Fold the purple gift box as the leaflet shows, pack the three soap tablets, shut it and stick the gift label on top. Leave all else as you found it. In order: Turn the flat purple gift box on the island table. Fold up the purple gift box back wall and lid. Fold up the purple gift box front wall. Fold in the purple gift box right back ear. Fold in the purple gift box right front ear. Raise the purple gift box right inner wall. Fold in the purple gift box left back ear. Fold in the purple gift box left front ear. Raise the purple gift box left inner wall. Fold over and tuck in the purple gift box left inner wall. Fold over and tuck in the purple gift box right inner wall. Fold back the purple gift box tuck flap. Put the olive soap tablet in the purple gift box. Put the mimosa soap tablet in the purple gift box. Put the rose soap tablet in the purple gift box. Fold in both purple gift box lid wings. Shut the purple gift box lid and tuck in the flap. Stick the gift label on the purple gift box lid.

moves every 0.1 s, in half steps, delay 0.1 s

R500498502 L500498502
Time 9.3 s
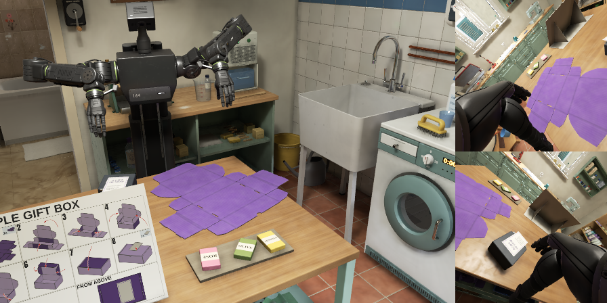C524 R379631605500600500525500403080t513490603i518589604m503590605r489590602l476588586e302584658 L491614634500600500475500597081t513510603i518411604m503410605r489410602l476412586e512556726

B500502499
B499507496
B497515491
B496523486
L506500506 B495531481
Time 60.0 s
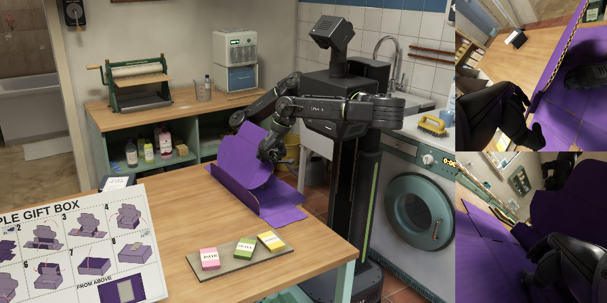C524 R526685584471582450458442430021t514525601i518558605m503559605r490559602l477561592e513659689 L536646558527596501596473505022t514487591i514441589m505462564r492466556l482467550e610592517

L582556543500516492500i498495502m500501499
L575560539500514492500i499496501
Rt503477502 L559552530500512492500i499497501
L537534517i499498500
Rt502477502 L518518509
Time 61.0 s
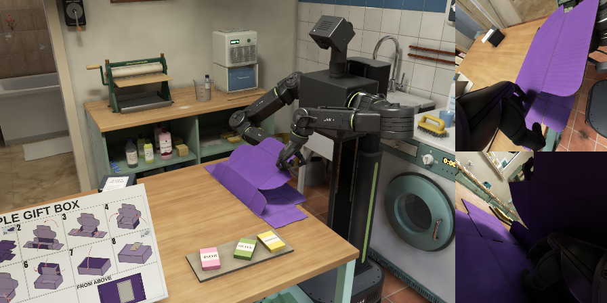C524 R526685584471582451458443430020t513525600i518557605m503558605r490559602l477561592e513659689 L554659567533594498594467494026t514487591i513433592m505464562r492466556l482467550e615597515

Rt504528488i499480492m500489496 L448454452500488506500e502480504
Rt499487505i500510503m500506502 L424436433500484508500e496476506
Rm500509503 L419430425500482508500e492478506
L440446444500486506500
R502498502t499483504 L502498502500500500500
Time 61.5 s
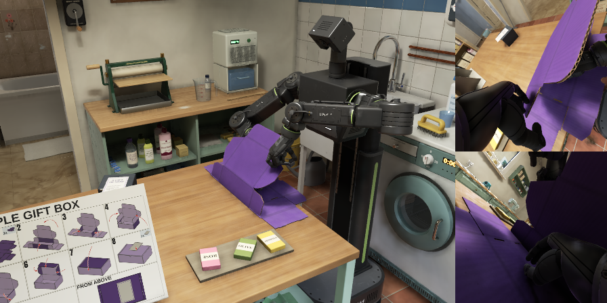C524 R526686583471582450458442430010t513534601i517556605m503557605r490559602l477561592e513659689 L542650557530595500595470502025t514487591i513434592m505464562r492466556l482467550e615594516

Rt499481504
Rt499478504
Rt499477503 Li500501499
Rt499476503
Rt499475503
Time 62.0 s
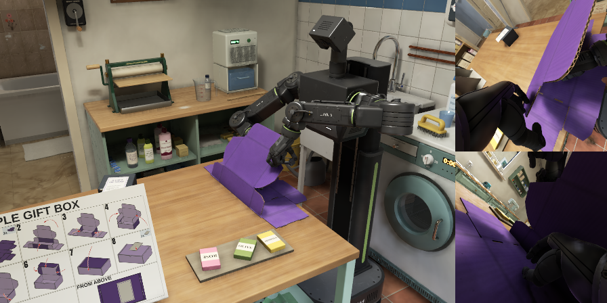C524 R526685583470582450458442430016t513529602i517558605m503558605r490559602l477561592e513659689 L544651558530595500595470500025t514487591i513435591m505464562r492466556l482467550e615594515

R500512504t499473503 L477484475500494502500
R500518504t499472502 L443460432500486506500
R500520504t499470502 L424450395500482510500
Rt499468502 L426456381500482510500i500500501e496496502
Rt499466502 L452478400499498514500
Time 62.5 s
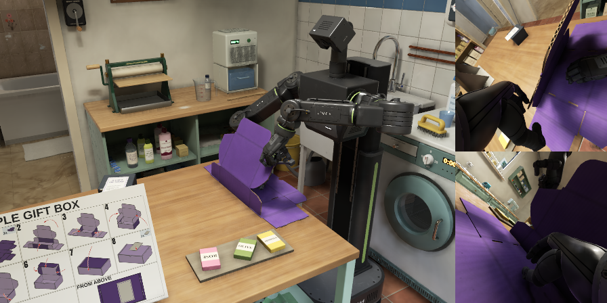C524 R526685583470581450458442430016t514529602i517558605m503558605r490559602l477561592e513659689 L536646548527596502596473507025t514487591i513435591m505464562r492466556l482467550e614594516

Rt499463501 L480498433501520522500
Rt499462501 L509516474503542532500
R500518502t498461501 L530528511505558538500
Rt498460501 L543534536506568542500
L546538548506572544500
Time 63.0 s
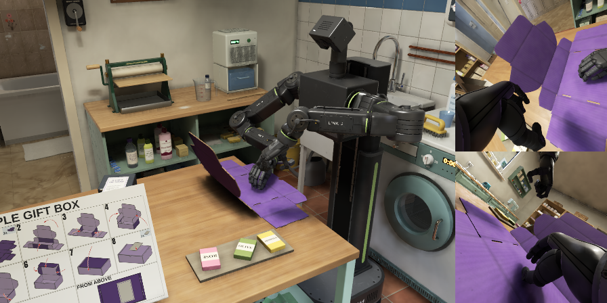C524 R526685583470581450458442430017t514528602i517558605m503558605r490559602l477561592e513659689 L533647539511599501599490487025t514487591i513435592m505464562r492466556l482467550e621599514

R500510504t499460500 L536532553507564534500
R498496502 L520520559503550520500
R498482504 L504510564500536504500
R500470506t500463499 L493502570498528496500e456486500
R499464518506492498500t500469498 L491500574496526494500e450480500
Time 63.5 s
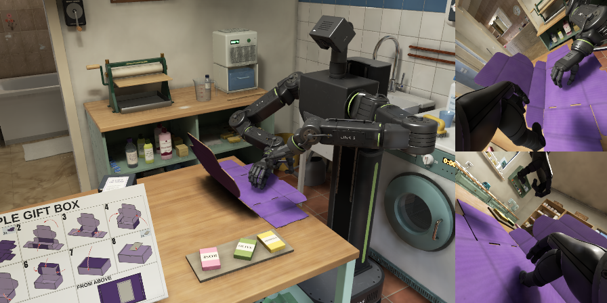C524 R526683583471582450458442430027t514518605i517558605m503558605r490559602l477561592e513659689 L538652550494600503587506451025t514487591i513435592m505464562r492466556l482467550e631607513

R497462530512482494500t499479498 L489498572496524494500
R494456546520470493500t499491499 L491498570496524494500
R494450560524460489500t499513501 L491498568496522494500
R494454558524462489500t499522501e463390567 L494500556496518494500
R496466546516470491500t500521500e476412553 L497500538498512496500
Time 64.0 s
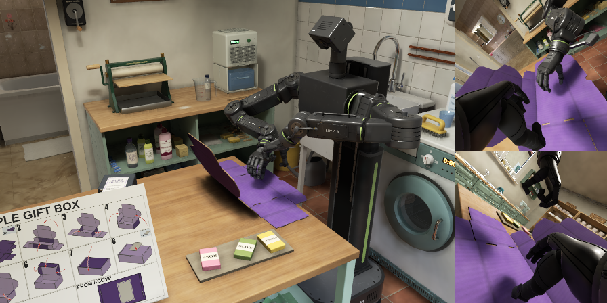C524 R525676590481588456468452418043t513502604i517558605m503559605r490559602l477561592e507648695 L536652563499600500578501438025t514487591i513435592m505464562r492466556l482467550e620603513

R499480526t500513500 L499500520
R502490512504492498500
hold
hold
hold
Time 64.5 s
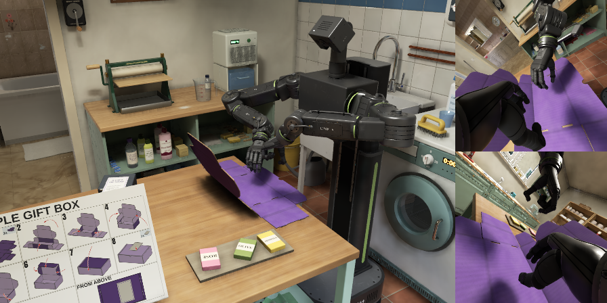C524 R525672594488591459475458413026t513519605i517558605m503559605r490559602l477561592e504637702 L536652566500600500576500435025t514487591i513435592m505464562r492466556l482467550e616602514

hold
hold
L500500502
hold
hold
L500500502
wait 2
Li500499500
Lt500502504i500496505m500500505r500500501
Lt501508510i501489511m500497519r500501513l501502505
Lt500516513i502481512m499478537r499490534l501499524
Lt501520508i504484507m498458535r497460544l497477539
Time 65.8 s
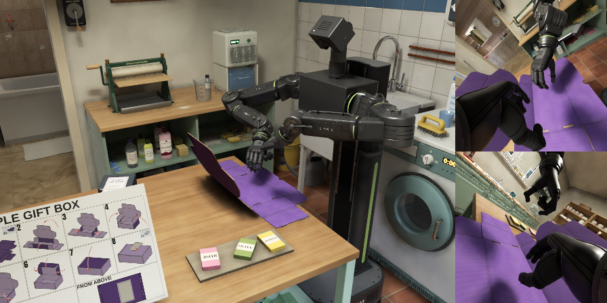C524 R525672595488591459475458413026t513519605i517558605m503559605r490559602l477561592e504637702 L535652566500600500576500435030t514490595i513429598m505464569r492467559l482468551e616602514

Lm498451522r498448532l494452532
Lt499507499i503496499m500471506r499455511l494451512
Lt498503499m501484500r500480500l497467495
Lr500491498l500489495
Li500499500l500494497
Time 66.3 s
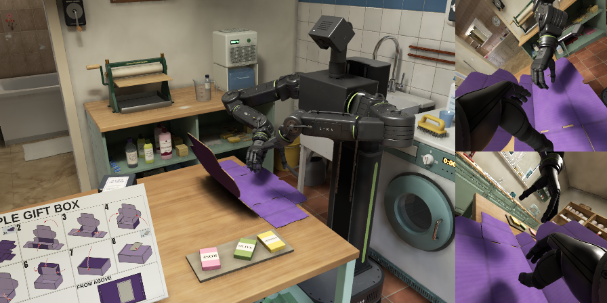C524 R525672595488591459475458413026t513519605i517558605m503559605r490559602l477561592e504637702 L535652567500600500576500435081t513509603i518412604m503414605r489414603l477420590e616602514

Lt500501500m500499500l499494497
Lr500499500
hold
hold
hold
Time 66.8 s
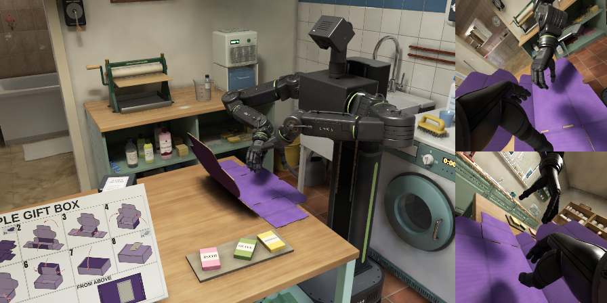C524 R525672595488591459475458413026t513519605i517558605m503559605r490559602l477561592e504637702 L535652566500600500576500435081t513511603i518411604m504410605r489410602l476412586e616602514

B496500500
B484501500
B468503500
B454504499
B448505499
B451504499
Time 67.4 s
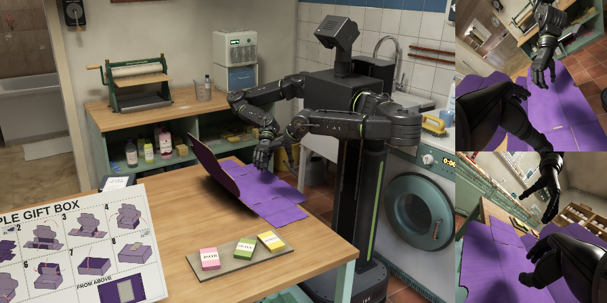C524 R538672600488591459475458413026t513519605i517558605m503559605r490559602l477561592e520637709 L548652572500600500576500435081t513511603i518411604m504410605r489410602l476412586e631602521

B462503500
B479502500
hold
hold
L496502498500502500500
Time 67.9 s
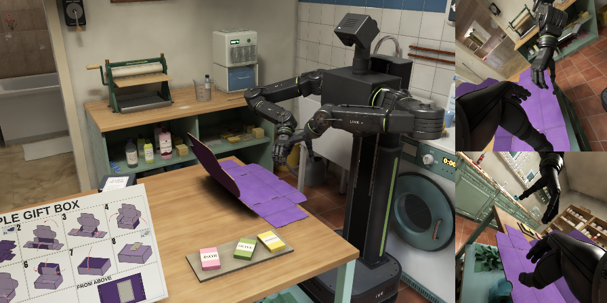C524 R550672606488591459475457413026t513519605i517558605m503559605r490559602l477561592e529637713 L561652578500600500576500435081t513511603i518411604m504410605r489410602l476412586e640602525

hold
hold
hold
hold
R498502502 L492502500t500499500i500502501m500501500r500501500
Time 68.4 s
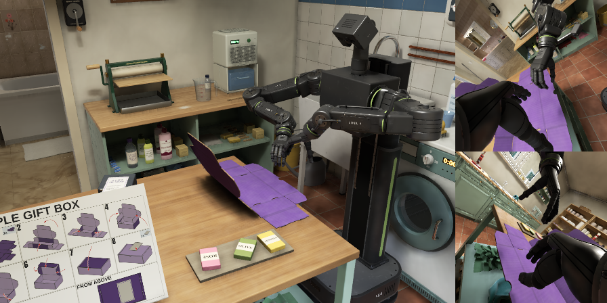C524 R550672606488591459475458413026t513519605i517558605m503559605r490559602l477561592e529637713 L560652578500600500575500434081t513511603i518411604m504410605r489410602l476412586e640602525

R495514514496508502500 L452512498500506500500t500494501i500510501m500506500r500507500l501504502
R493528526494514504500 L404524496500510500500t500489501i500515501m500512500r500512500l501509504
R489542536490520504500 L364534495500514500500t500485501i500512500m500512500r500512500
R487546540490522504500 L344540494500516500500t500487500i500511500m500512500r500512500l500505503e358530545
R487548538490522504500 L338542494500516502500t500488500i500512500m500512500r500512500l500507503e354538559
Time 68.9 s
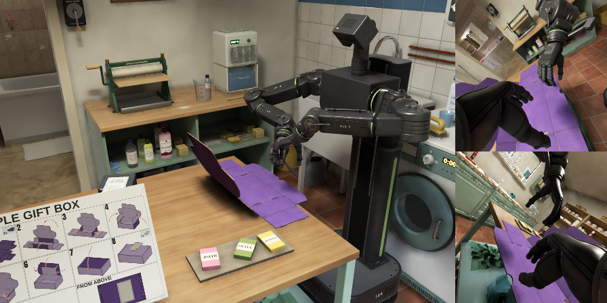C524 R548676608485589458471455416026t513519605i517558605m503559605r490559602l477561592e532641716 L548655577501600500572500431064t513500604i518425605m504421605r489421602l477420589e630604527

R489544532492518504500 L340544494500516502500t500487500i500512500m500512500r500512500l500512502e355544573
R491540520494514502500 L350558494500514504500t500488500i500507500m500512500r500512500l500515501e365554581
R494534510 L366574495498514504500t500495500i500505500m500505500r500505500l500511500
R494530502 L406594496t500497500i500503500m500505500r500505500l500503500
R494528498 L448606500t500501500i500501500m500501500l500503500
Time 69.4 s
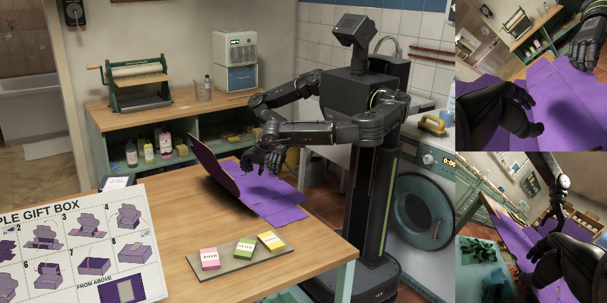C524 R545684614478587455462450422026t513519605i517558605m503559605r490559602l477561592e537648722 L518665575501600501564500424032t513483605i518439605m504438605r489438602l477436592e602613540

R494522496 L482604499t501490498i500506499m500504499r500502500
R492516494 L498590500t500499500i500501500m500502500l500501500
R486508491 L502570500500500502500t500493499i500504499m500502500l500501500
R482502489 L502552500t499502500i500498500m500500501
R480500489 L502538500t500502500
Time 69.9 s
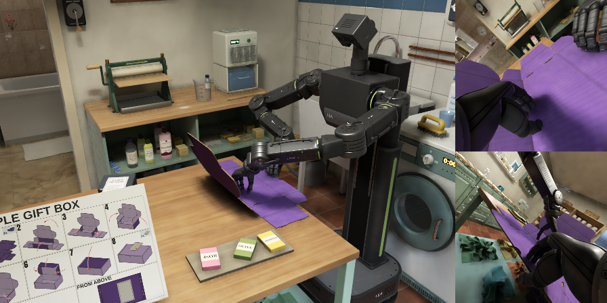C524 R543689613478587455462450422026t513519605i517558605m503559605r490559602l477561592e538649721 L511685575500600500563500422022t513477604i518444605m504442605r489441602l477439592e595626548

R480500489 L502530500t500503501
R486500491 L502528498t500503501i500497501
R490500494
Lt500504501i500496501m499498500
hold
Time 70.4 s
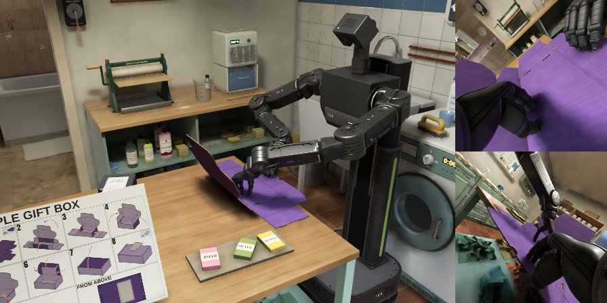C524 R541688611478587455462450422027t513519605i517558605m503559605r490559602l477561592e537649720 L511686575499600500563500422022t513478604i518444605m504443605r489441602l477439592e595627549

Rt499502499 Lt500504502i500495501m499497501
hold
R496490496502502498500t499503499 Lt499505502i500494502
R492472494506506496500e481476485 Lm500498501
R486454491512510494500t498503500e473466475 Lt499507501i500494501
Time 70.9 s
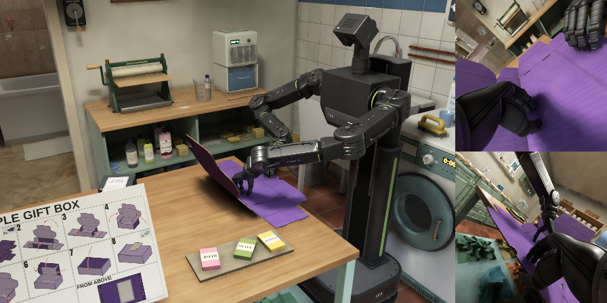C524 R540688611478587456461450422027t513519604i517558605m503559605r490559602l477561592e537649720 L511686575500600500563500422023t513478604i518443605m503441605r489441602l477439592e595627549

R482444487516514493500e467462467 Lt499507501i500493501
R477442485518516491500t498505500e467460461 Li500492501
R471444481516516491500t498507499 Lt499508502
R463446479514516491500t498509499 Li500492502
R457452474512516492500t498509499 Lt499509502i500491502m501498502
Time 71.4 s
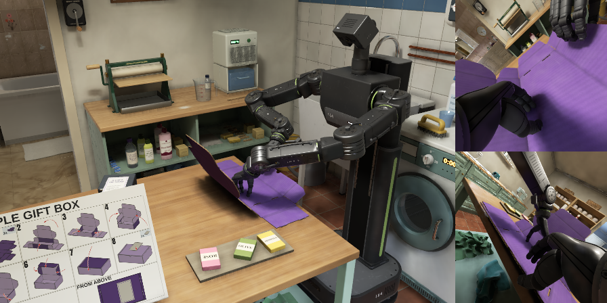C524 R537678609479592466451460422030t512515605i517558605m503559605r490559602l477561592e532642714 L511686575500600500563500422023t513478604i518443605m503441605r489441602l477439592e595627549

R453460474508516494500t499510499
R449470470504516498500 L504530498t499510501i500491501
R445480470502518500500t500510498
R443490470500518502500 Lt498511501i500491501
R441498470498518502500e493498468 Li500491501m500498501
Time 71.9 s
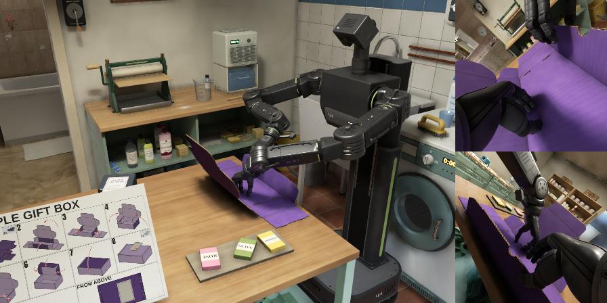C524 R528672605478594472442465427027t512519605i517558605m503559605r490559602l477561592e528638707 L510686575499600500563500422024t513478604i518442605m503442605r489441602l477439592e595627549

R443508470498516502500t500509498e495500470 Le500508502
R445516470498516504500 Lt498511501i500491501
R449524472498514504500 Lt498512501
R453532476498512502500
R461536479
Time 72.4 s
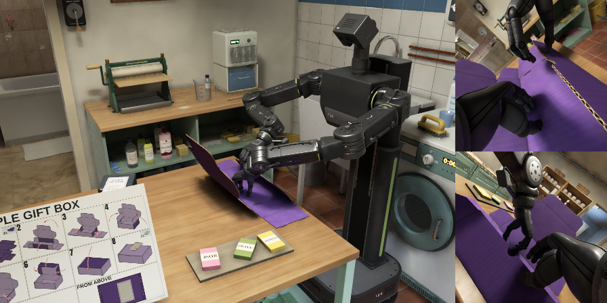C524 R517674599474593474435463434025t512521604i517558605m503559605r490559602l477561592e527639701 L511686575499600500563501422024t513479604i517442605m503442605r489441602l477439592e595626549

R467538483t500506499 Lt498513502m501497501
R475540485t499506499
R476542487
Lt501514501i501494501
R480536491t500508499 Lt502515501
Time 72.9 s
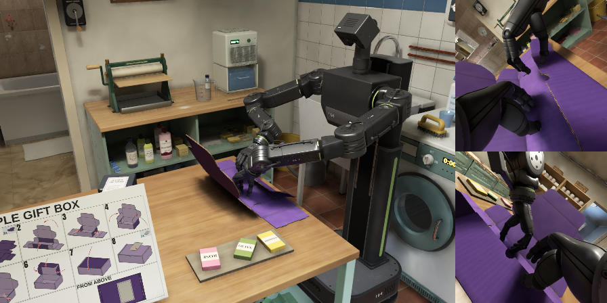C524 R514676598474593474433463435026t512519604i517558605m503559605r490559602l477561592e528641698 L511686576499600500563501422026t509478604i517438606m504440606r489441602l477439592e594627549

Lt503515501i502496501m500499500
Rt500508500 Lt504515501i502497501
Lt504515501m499500500
R482532493 Lt504514501i502498501m499501500
R492520498 Lt505513501
R502506504498498502500t501508501 Li501499500m500501500
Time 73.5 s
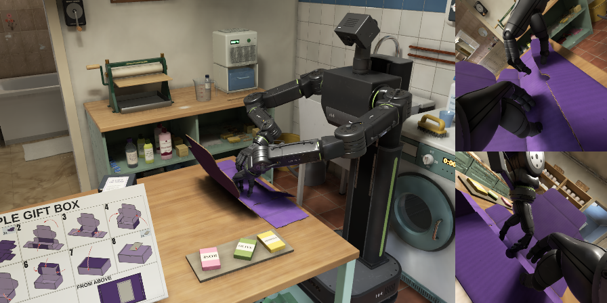C524 R514676598474593475433464435026t512519604i517558605m503559605r490559602l477561592e528641698 L511686576498600500563501422030t511481605i518438606m503440606r489441602l477439592e594627549

R512492508498496502500e499494518 Lt505512501i501499500
R522480511498492502500e497486520 Lt504511501i501500500
R535474515500490502500 Lt501499500i499504499m500502499
R545472520500486500500t499503499 Lt501489498i498508499m500503499
R551470524502486498500t500501499 Lt501480495i498512497m500505498
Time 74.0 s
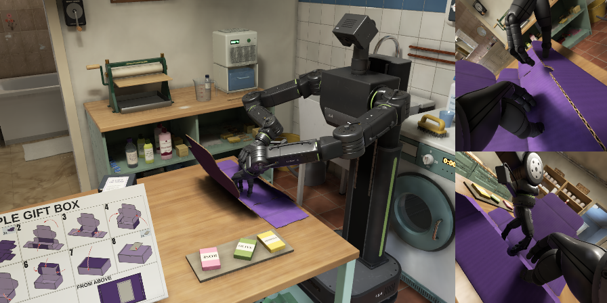C524 R518673600474593474435463433021t513525605i517558605m503559605r490559602l477561592e527639701 L510686576500600500563500422030t513483604i519439605m503442605r489441602l477439592e594626549

R553468526502484498500t500499499 Lt502474492i498516496m500505498
R547462532504486496500t500498500 Lt502479494i499515497
R539454537506486496500t500498500 Lt499513504i499500501m500495502
R512452556510488492500t500498500e500446560
R485452573514492489500t500497500
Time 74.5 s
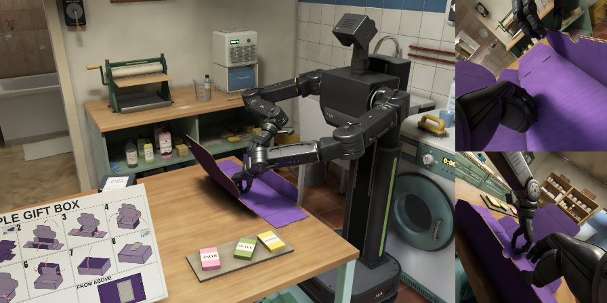C524 R527665608479594474442466426023t513523604i517558605m503559605r490559602l477561592e527633709 L510686576499600502563502422015t513470602i518441604m503444604r489441602l477439592e595627549

R463458587517494487500t500497500 Lt499512502
R457462586517494487500 Lt499513502i499501501m500497501
R465470567514496489500 Lt499515502i498501501
R478482541 Lt499515502
R489492518 Lt499515502m500497501
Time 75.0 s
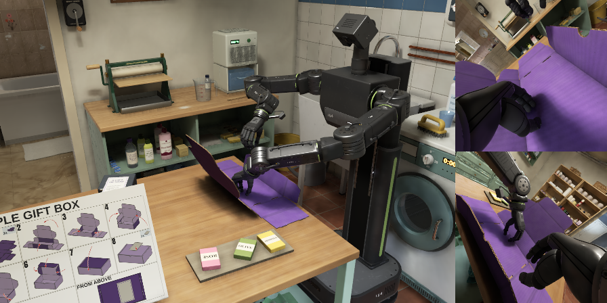C524 R521658623487597482442478422026t513520604i517558605m503559605r490559602l477561592e530623724 L511686576499600502563502422022t513476603i518441605m503442605r489441602l477439592e595627549

Lt499514502
Lt499514502i499501501
Lt499515502
Lt499515502m500498501
Lt499515502
Li499500501
Lt499515502
R498502492
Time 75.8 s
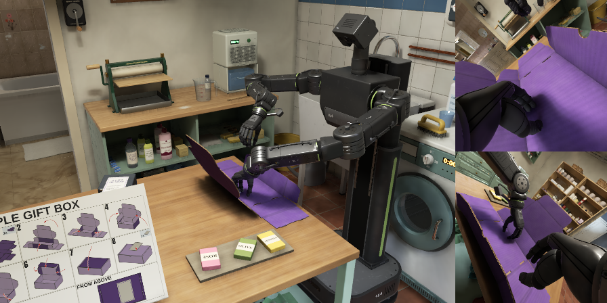C524 R520658624487598483442479421026t513520604i517558605m503559605r490559602l477561592e530623724 L510686577499600501562502422025t513479604i518442606m503440606r489441602l477439592e595627549

R496504490 Lt499516501
Li499499500
Lm500501500
Lt499516501
Li499499500
Lt499517501
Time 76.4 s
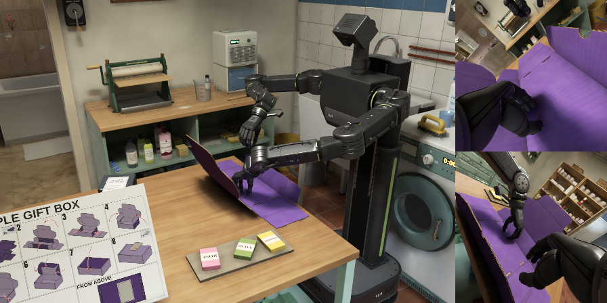C524 R520658623487598483442479421026t513520604i517558605m503559605r490559602l477561592e530623724 L510686577499600501562501422026t513479604i517442606m503440606r489441602l477439592e594627549

R496502496t500498500i500502500m500502500r500501500l500501500 Lt499518501i499497500m500499500r500499500l500498500
R458502500500502490500t500493500i500508500m500507500r500507500l500507500 L504518488t499525500i499491500m500493500r500493500l500493500
R410504505499506480500t500488500i500513500m500513500r500512500l500512500 L504502488t499533497i499483499m500486499r500488500l500487500
R365504511499510470500t500484500i500516500m500516500r500516500l500515499 L512492492t500542494i499475498m499481499r500486500l500485499
R345502516497514466500t500482500i500517500m500517500r500517500l500515497 L522484499t499545489i500478498m500480499r500483500l500486496
R339498520497516466500t500482499i500515500m500517500r500518500l500513495e487486473 L534480511500502502500t500517494i501484499m500478499r500485500l500487494
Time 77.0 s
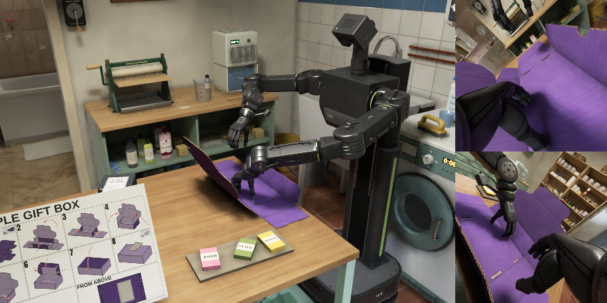C524 R506659624498599484438486423055t512506605i517574606m503574605r490574602l476576591e530622724 L511686575500600500563500422076t513512602i516421605m503425605r489427602l477424591e595626548

R339498522495516466500t500486498i500510499m500513499r500511500 L543480520500504500500t500497502i501495501m500487500r500486500l500490495
R346512506495514472500i500507499m500508500r500507500l500506497 L547492520500504500500t500492503i501498500m500496500l499494497
R354530485497512476500m500503500l500503498 L545504518t500491504
R382560458t500499500 L536518511i500499500m500502501e519498485
R414584437498504492500 L524524509502502500500
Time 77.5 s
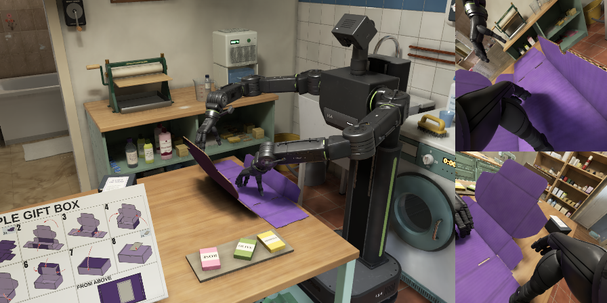C524 R476661625518597481429499429080t512489603i517588604m503590605r489590603l476587587e526622715 L518684578500600499561500421081t513512603i517412605m503409605r489410602l476412586e601623542

R456602434 L516526505
R490606444500502502500 L510524504
R507584462 L506520502
L504520502
R506524490 Lm502501501
